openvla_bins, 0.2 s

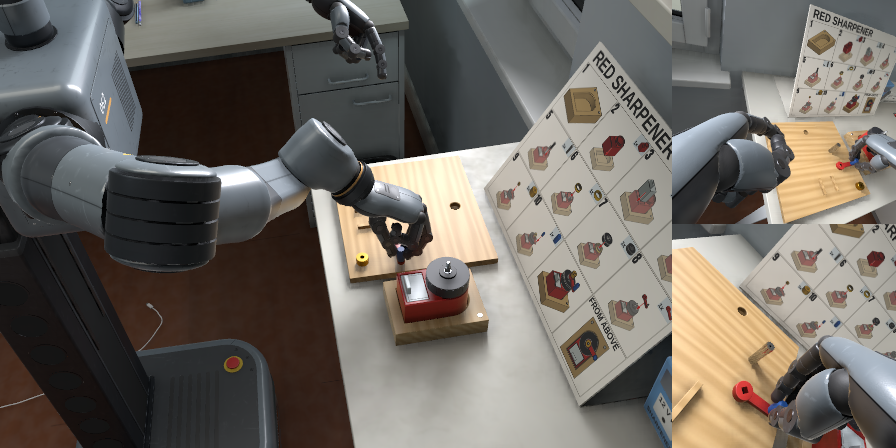R 96 35 1035, 10 79 61, 99 -11 -2, 5, tips 17 36 124, 24 57 125, 6 58 124, -14 43 56. L 13 -261 1135, -14 98 -14, -96 -17 -23, 0, tips 35 -77 94, 30 -110 121, 6 -40 65, -13 -37 60. Base. Camera 1690, -7 -70 -71

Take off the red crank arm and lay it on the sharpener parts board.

128 128 128 128 127 127 0 127 124 129 128 131 129 128 130 129 128 128 128 128 128 128 128 128 128 0 128 128 128 128 128 128 128 128 128 128 128 128 128 128 128
